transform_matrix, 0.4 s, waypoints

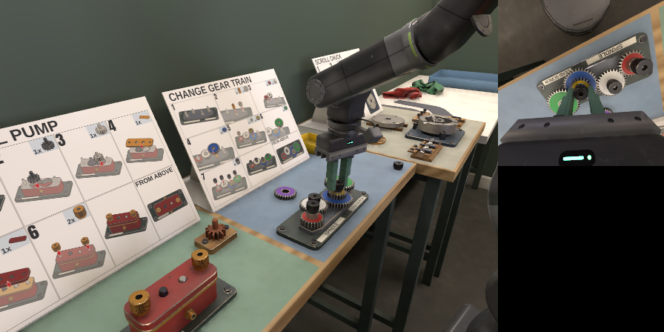R 462 -85 73, 0 0 -100, 18 98 0, 26. Camera 56 524 442, 69 -59 -42, -65 -76 -1
matrix: -0.984 0.177 0.004 0.462 0.177 0.984 -0.001 -0.085 -0.005 0.000 -1.000 0.073; gripper: 0.026

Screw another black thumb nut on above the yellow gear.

matrix: -0.407 0.913 0.001 0.459 0.913 0.407 -0.005 -0.086 -0.005 -0.001 -1.000 0.072; gripper: 0.000
